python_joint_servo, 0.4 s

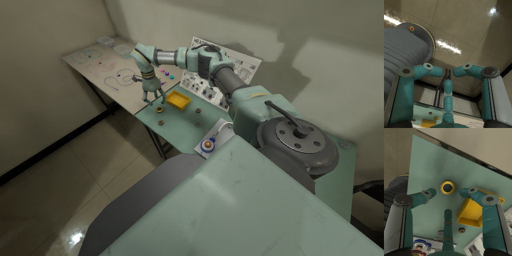R joints 82 33 -87 69 -129 105 -88, 605 -246 84, 0 0 -100, 2 -100 0, 53, tips 0 -35 147, 30 17 146, -30 17 147. L joints 74 80 -60 135 -127 128 74, 314 370 200, 0 0 -100, 42 91 0, 22, tips 0 19 133, 17 -10 132, -17 -9 133. Torso joints 361. Base. Head -41 55. Camera 79 -46 584, 42 -37 -82, -66 -75 0
right.servo_j([1.436, 0.569, -1.520, 1.206, -2.245, 1.825, -1.530])
right.gripper.move(0.053)
right.move_thumb(0.000, -0.035, 0.147)
right.move_index(0.030, 0.017, 0.146)
right.move_middle(-0.030, 0.017, 0.147)
left.servo_j([1.295, 1.403, -1.047, 2.350, -2.220, 2.226, 1.288])
left.gripper.move(0.022)
left.move_thumb(0.000, 0.019, 0.133)
left.move_index(0.017, -0.010, 0.132)
left.move_middle(-0.017, -0.009, 0.133)
torso.move(0.361)
base.move(0.000, 0.000, 0.000)
head.move(-0.718, 0.967)

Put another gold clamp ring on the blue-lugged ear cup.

right.servo_j([1.336, 0.552, -1.512, 1.165, -2.257, 1.718, -1.500])
right.move_thumb(0.000, -0.034, 0.147)
right.move_index(0.029, 0.017, 0.146)
left.move_thumb(0.000, 0.018, 0.133)
left.move_middle(-0.016, -0.009, 0.133)
head.move(-0.716, 0.967)
